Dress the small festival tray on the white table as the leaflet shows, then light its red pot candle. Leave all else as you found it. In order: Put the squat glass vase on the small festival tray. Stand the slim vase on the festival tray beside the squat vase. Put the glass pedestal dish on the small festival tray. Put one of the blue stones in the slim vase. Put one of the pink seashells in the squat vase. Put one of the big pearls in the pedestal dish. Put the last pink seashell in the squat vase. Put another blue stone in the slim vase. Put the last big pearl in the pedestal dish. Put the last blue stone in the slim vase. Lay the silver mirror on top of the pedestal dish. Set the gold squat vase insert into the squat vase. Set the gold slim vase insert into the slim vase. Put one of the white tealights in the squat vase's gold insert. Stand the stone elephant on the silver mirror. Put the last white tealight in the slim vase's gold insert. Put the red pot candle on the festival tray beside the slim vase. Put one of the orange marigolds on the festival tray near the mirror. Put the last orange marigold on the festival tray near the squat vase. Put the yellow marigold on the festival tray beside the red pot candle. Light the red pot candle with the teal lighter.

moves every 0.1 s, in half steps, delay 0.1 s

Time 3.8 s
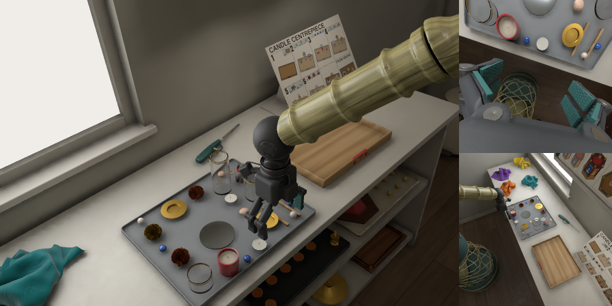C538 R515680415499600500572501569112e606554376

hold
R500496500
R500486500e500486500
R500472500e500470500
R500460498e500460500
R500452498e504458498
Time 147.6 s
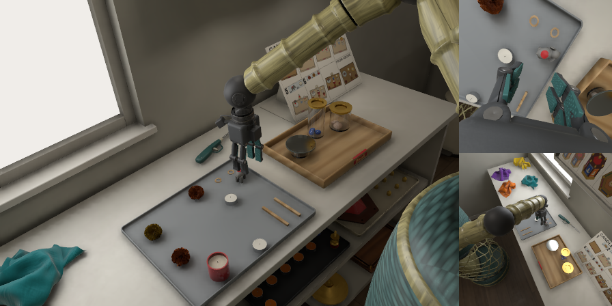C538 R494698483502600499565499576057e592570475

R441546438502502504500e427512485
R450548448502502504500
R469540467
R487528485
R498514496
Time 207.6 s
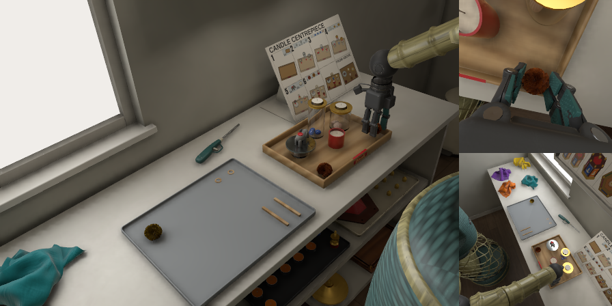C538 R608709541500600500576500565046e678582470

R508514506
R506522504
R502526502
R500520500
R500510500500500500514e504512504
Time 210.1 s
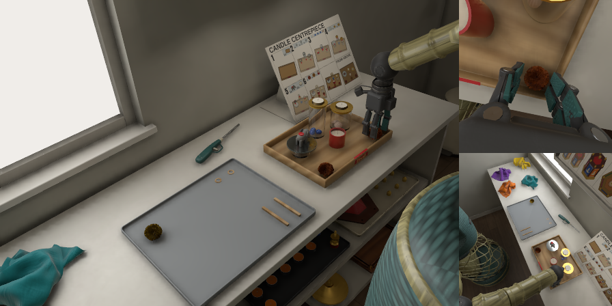C538 R609707542500600500576500565054e679582470

R465428479e497466482
R436446465e472460491
R416462456e454458500
R406470448e446462504
R404476444e440466507
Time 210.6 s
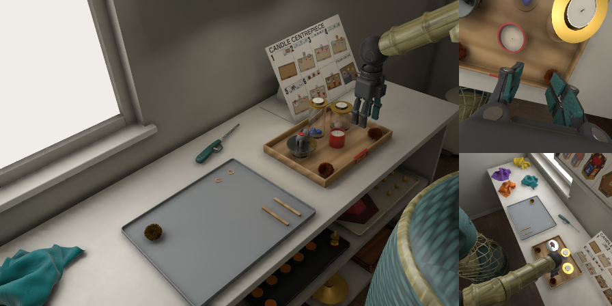C538 R592693532500600500576499565054e671571467

R406482446e438468507
R404488446e434470507
R404490446e430472507
R404490446e428476507
R404490446498500502509e426478505
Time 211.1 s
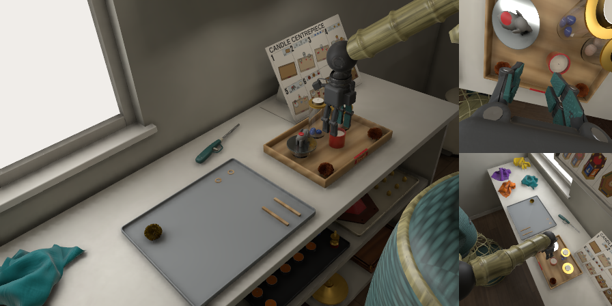C538 R563689516501600500576499565054e651563469

R404494444e424480503
R402494446e422482503
R402494448e420484501
R404496446e418486499
R404496446e418488497
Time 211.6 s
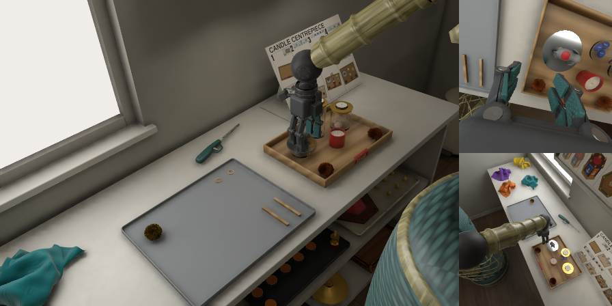C538 R539688503501600500576500565063e628557469

R404498448500498502500e416490494
R404500448e416494492
R404500446e416498492
R404500446e413500490
R402500448e413502486
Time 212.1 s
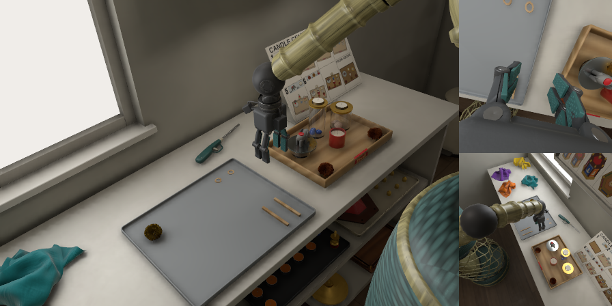C538 R509688487500600500575500566063e603555467

R402504446e413506484
R404504448e415508484
R404504446e415510482
R404504448e417514480
R404508448e417518478
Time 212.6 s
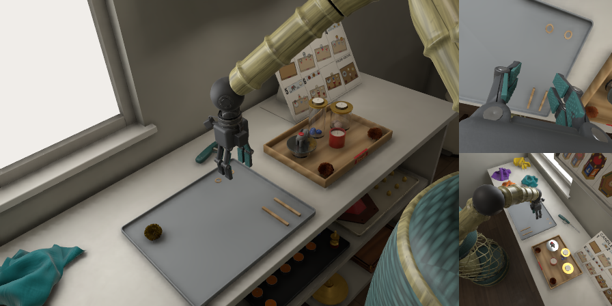C538 R485689474500600500576500566063e579558461

R404508448e417520476
R406510446e419522473
R406512446e419526471
R404514448e419530469
R404516448e421534467
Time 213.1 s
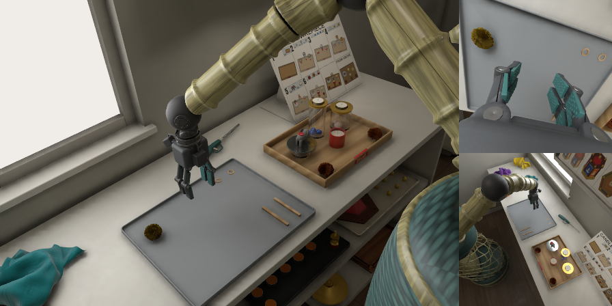C538 R458692459500600500576500566063e556564453

R406520448e421538467
R410524450500498500500e422542465
R414530454e427546467
R426536459e437546471
R451534474e457536482
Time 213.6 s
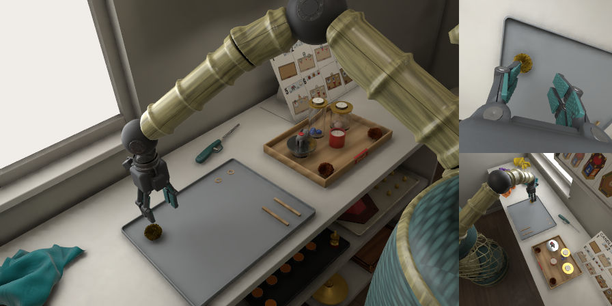C538 R433701445501600499575500566063e535577444

R477528487e478522493
R494514498e492508498
Re500502500
hold
hold
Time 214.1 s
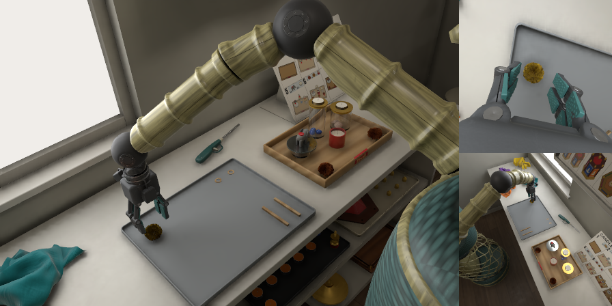C538 R431703444500600500575500566063e531580443

R500512498
R498530494
R498544494
R500546498
R500534498e492520504
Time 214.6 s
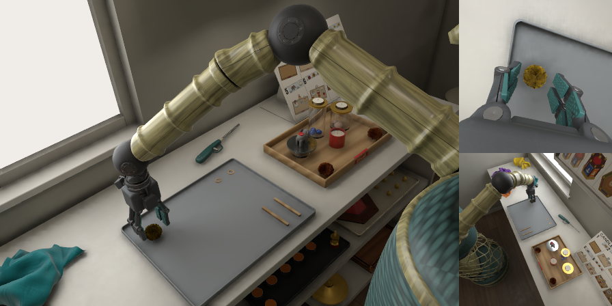C538 R431712444500600500575500566063e528584443

R500518498e496512504
R500506500e498504502
hold
hold
R500500500500500500479
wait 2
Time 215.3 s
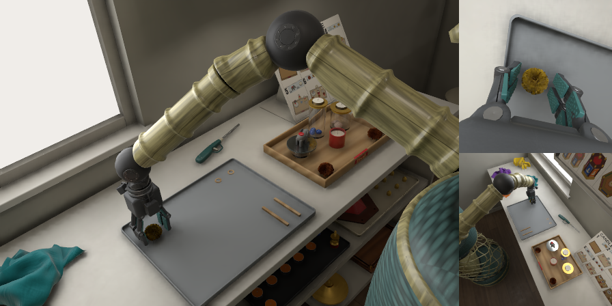C538 R431714444500600500575500566063e528586444

hold
hold
hold
hold
R500500498500500502493
R500500498500500502504
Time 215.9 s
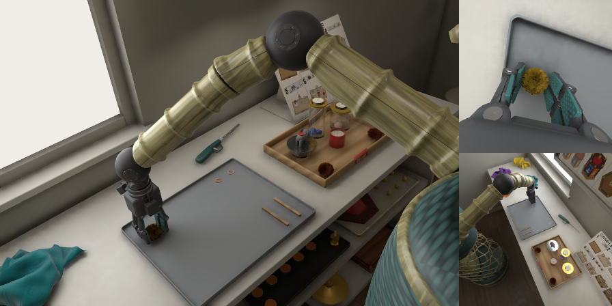C538 R431714444500600500575500566047e528586444

hold
hold
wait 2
R506490504
R516478509
R543470522
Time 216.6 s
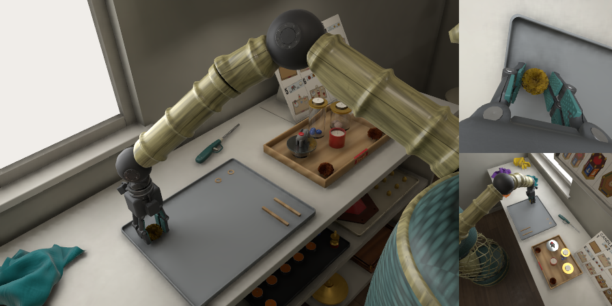C538 R432712444499600500575501566047e530583444

R572470535e555456530
R588472544e570454537
R594474548500500498500e574456537
R594476548e576458535
R594478548e575460531
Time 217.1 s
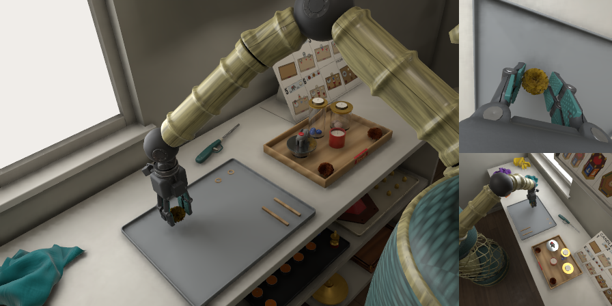C538 R453705454499600500575501566047e548571453

R596480550e577464531
R596480548e579466529
R596480548500502498500e581470529
R594482548e583474526
R594484550e583476524
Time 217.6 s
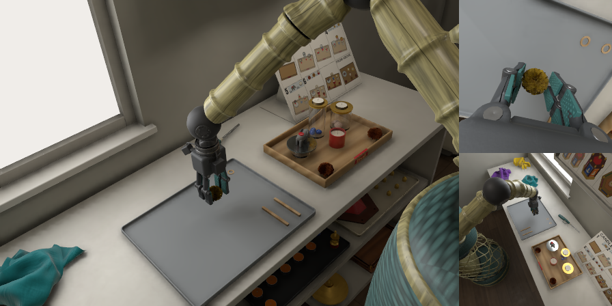C538 R479700468499600500575500566047e571561461

R596484550e585480522
R596484550e587482520
R596486548e587484516
R596488548e587488516
R596488550e589490514
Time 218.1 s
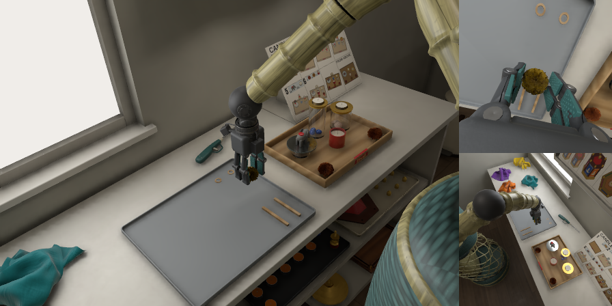C538 R506696481499600500575500566047e596557466

R596488550e589494510
R596490548e588498508
R594492550e588500508
R594494550e588502506
R596496550e588506502
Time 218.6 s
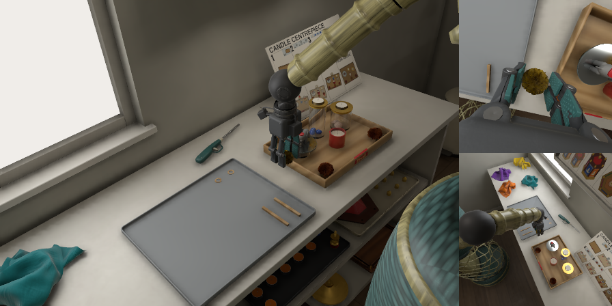C538 R533694495500600500575501566047e622556469

R596496550e588508500
R596498550e586512500
R596502550e584514498
R596506550e580518497
R596510550e576520495
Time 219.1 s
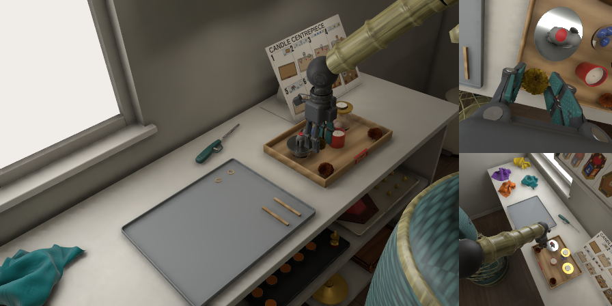C538 R562694510499600500575501566047e647561469

R594518548e572524497
R590526546e564528499
R578540543e548530504
R564548535502502500500e530532509
R537544520e513522511
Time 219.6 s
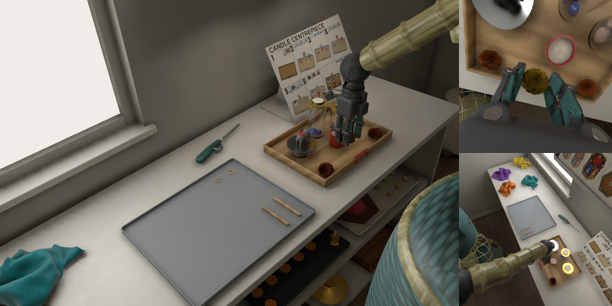C538 R583702521500600499575501566047e663570470

R514532507e497514512
R504516502e492506506
hold
hold
hold
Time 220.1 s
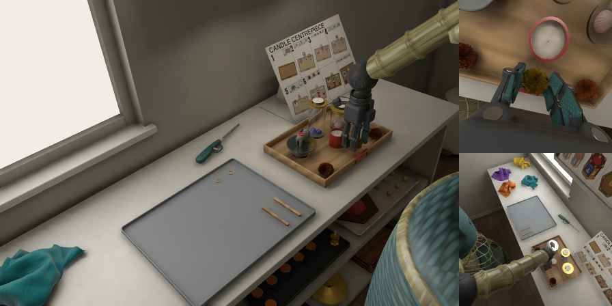C538 R587708523500600500576500565047e663571471

R498500498
hold
R498498498
R496498496
hold
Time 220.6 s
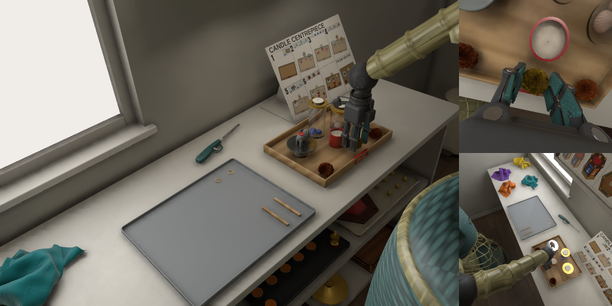C538 R587708522500600500576500565047e662571471

hold
hold
R498508500
R496518500
R498524500
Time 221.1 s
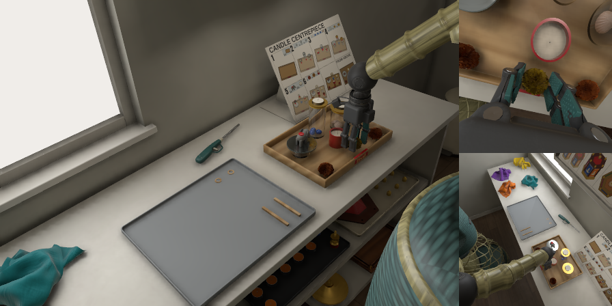C538 R586709522500600500576500565047e661572472

R500522498
R500516498500500500500
R498510498500500500515
R498504500500500500508
hold
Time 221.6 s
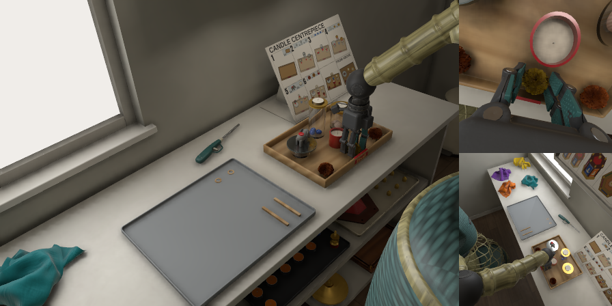C538 R586714522500600500576500565062e659573474

R500498498
hold
hold
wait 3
R502498500e504506502
Re510504500
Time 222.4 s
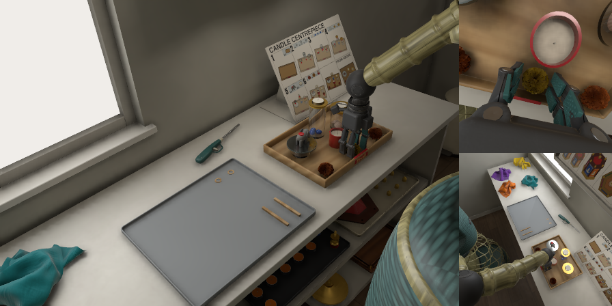C538 R586714522500600500576500565056e659574474

hold
hold
hold
R498482498
R496460498
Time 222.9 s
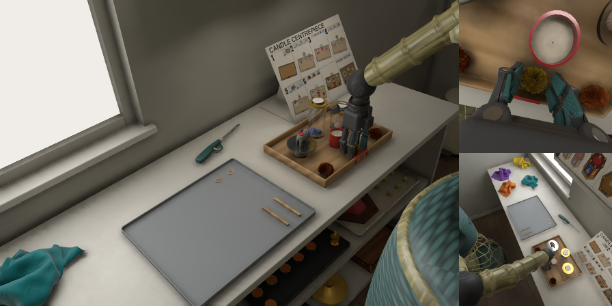C538 R587714522500600500576500565056e660573473

R486432501e511474478
R470414499e503470478
R444416502500496498500e479468487
R422428503e454472498
R406450502500496500500
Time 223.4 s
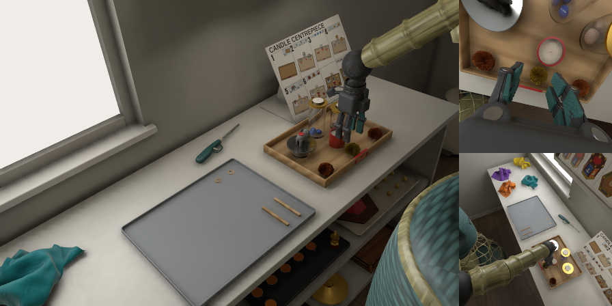C538 R578694523500600500575500566056e657565469

R396466504500496500540
R394482503500496500540
R390492503500494500540e413504522
R390500505500494502527e413514524
R392508505500496502500e411516522
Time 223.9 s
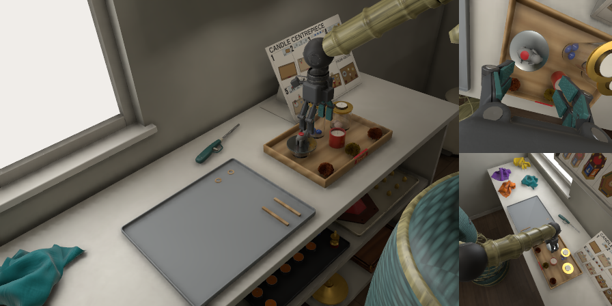C538 R546688524501600500572499570098e633564474

R392512505500496502500
R390516505500496502500
R392518503500496502500
R392522503500494502500e409532514
R394526505e410538512
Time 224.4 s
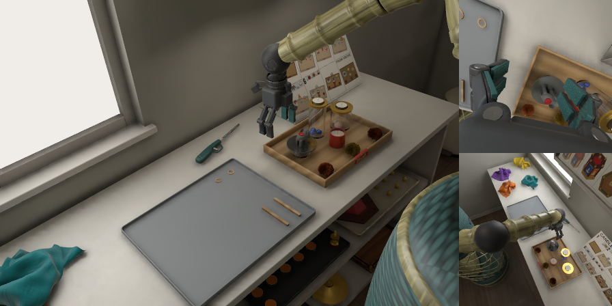C538 R516692525501600499568500573098e606570478

R396530504502496502500e410542508
R396532504502496502500e410546506
R394532505502496502500e410548502
R396534504502496502500e410554500
R400538504502496502500
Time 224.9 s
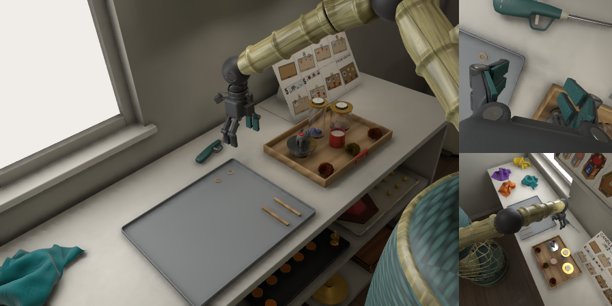C538 R490700526501600499566500575098e580584479

R406540506502496502500
R416540506500496502500
R442534502
R468526503502498502500
R488512503
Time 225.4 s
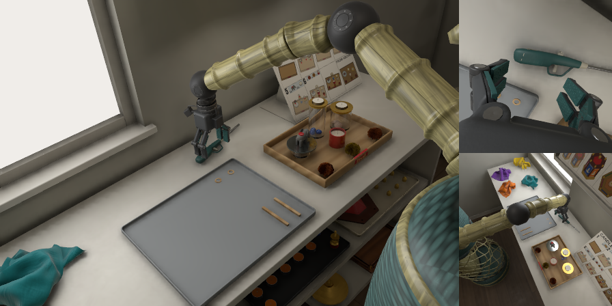C538 R468710528500600499563500577098e563598478

hold
hold
R502506498
R502512498
R500518498
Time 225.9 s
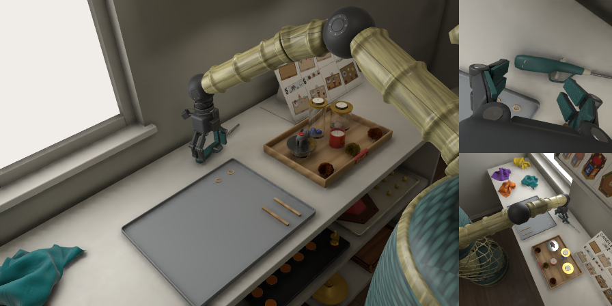C538 R468711527500600500563500578098e562598478

R500520496
R502518496
R500514498
R496510502
R494506504
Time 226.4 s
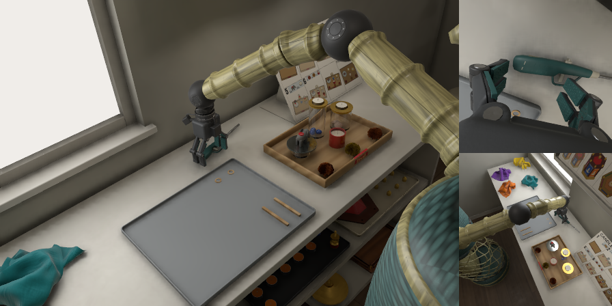C538 R468716527500600500563500578098e561601478

R496502502
R500502500
R502504498
R502510498
R502512500
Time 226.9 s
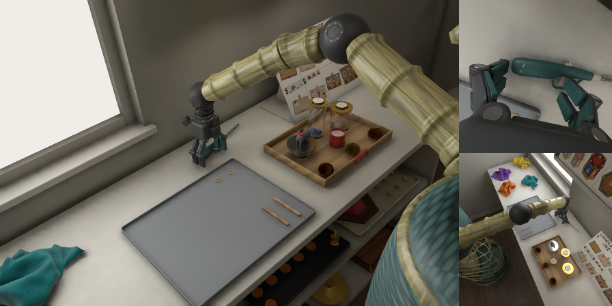C538 R467717527500600500563500577098e560602478

R500510500
R500506498e504506504
R500502498
hold
R500500500500500500490
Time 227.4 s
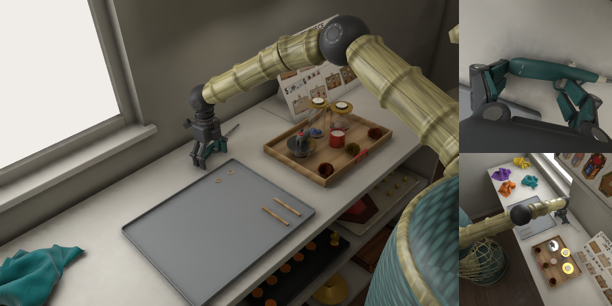C538 R468719527500600500563500577098e561603479

hold
R500498500
hold
R500498500500500500494
hold
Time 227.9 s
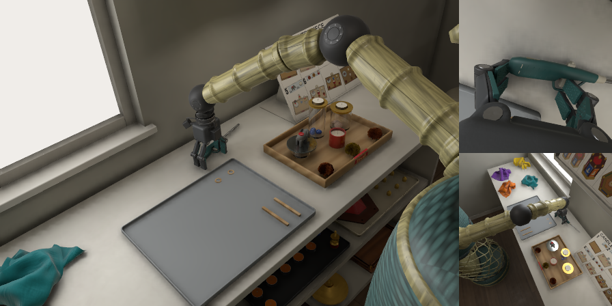C538 R468719527500600500563500577093e561603479

hold
hold
R500482498
R502462496
R511434486
R523416473500502500500
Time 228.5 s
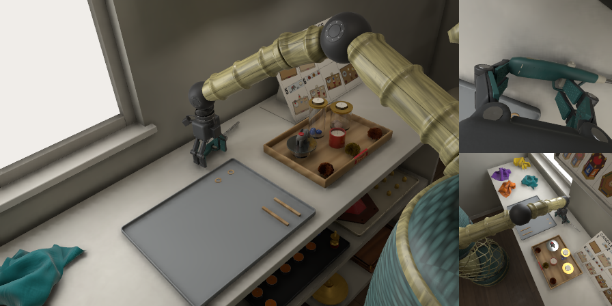C538 R469712526499600500563500577093e563597478

R538416456500504498500e550418488
R552428442500504498500e558418488
R561444433e563416483
R569454429498504498500e563422481
R575464429498506498500e565430481
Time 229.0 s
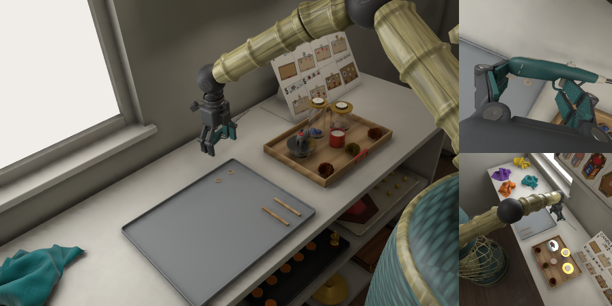C538 R481695513499600501565500576093e579574473

R579474429498504498500e565434479
R583480430498504498500e565440479
R585484434498506498500e565446477
R589490436498506498500e565450477
R592494440500504498500e565454477
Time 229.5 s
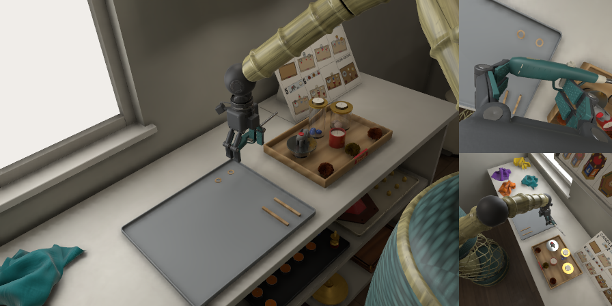C538 R505689492499600500570500572093e597557467

R594498446500504498500
R598502450498506498500
R600504454498506498500e569468479
R602506460498506498500e569474479
R603510466500504498500e567476479
